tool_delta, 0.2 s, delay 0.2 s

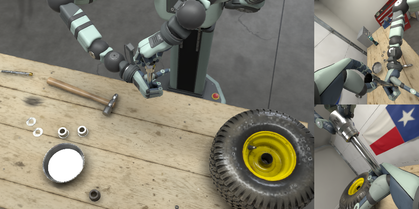R 18 967 596, 100 6 0, 0 1 -100, 46, tips 6 -25 96, 17 34 55, 5 34 54, -8 29 52. L -36 831 600, -5 100 0, 97 5 23, 25, tips 13 -20 104, 20 -56 105, 5 -59 105, -8 -35 47. Camera 1271, -2 88 48, 100 2 0

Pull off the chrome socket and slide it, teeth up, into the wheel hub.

R494500500500500501501t499499500i500500500m500503495r499504494 L500500475501500500485t503467486i498516495m499517493r500499500
